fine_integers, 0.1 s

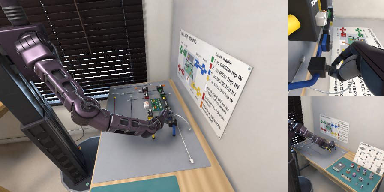R 515 -466 108, 77 -28 -58, 53 79 32, 2, tips 12 28 105, 14 48 105, 5 38 52, -8 36 47, -18 35 43. Base. Camera 150 -823 646, 40 70 -60, 84 -54 -8
51548,-46637,10768,7984,20359,297,217,1203,2837,10455,1373,4801,10548,506,3828,5226,-848,3585,4662,-1839,3546,4277,0,0,0

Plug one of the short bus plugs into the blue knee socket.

51650,-46434,9969,8579,20053,887,0,2008,5041,9556,1731,2640,9491,503,3835,5228,-896,3526,4701,-1808,3551,4292,4,4,3
